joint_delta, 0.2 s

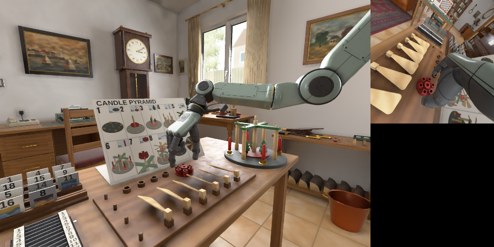R joints -46 31 65 33 -79 -64, 428 527 60, -1 -1 -100, -31 95 -1, 53, tips 19 7 149, 19 105 150, 8 52 90, -13 48 80. Torso joints 670. Camera -105 724 273, 92 -35 -16, -35 -94 -1

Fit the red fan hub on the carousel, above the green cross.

R499496500503509492501t500500500i500500500m500500500r500500500
